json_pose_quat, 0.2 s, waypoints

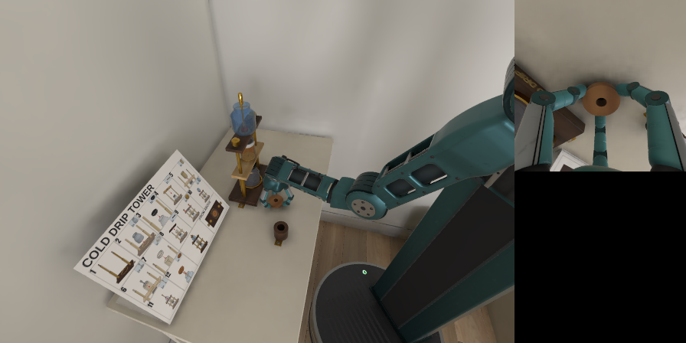R 306 -398 739, 0 0 -100, 20 98 0, 52, tips 0 -32 152, 31 18 152, -30 17 152. Base. Camera 495 161 1474, -16 -70 -70, -96 28 -7
{"arm": {"position": [0.306, -0.398, 0.739], "rotation": [0.001, 0.100, 0.995, 0.002], "gripper": 0.052, "thumb": [0.000, -0.032, 0.152], "index": [0.031, 0.018, 0.152], "middle": [-0.030, 0.017, 0.152]}, "base": [0.000, 0.000, 0.000]}

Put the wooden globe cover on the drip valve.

{"arm": {"position": [0.306, -0.398, 0.756], "rotation": [0.009, 0.100, 0.995, -0.010], "gripper": 0.037, "thumb": [0.000, -0.022, 0.149], "index": [0.017, 0.010, 0.148], "middle": [-0.016, 0.009, 0.148]}}
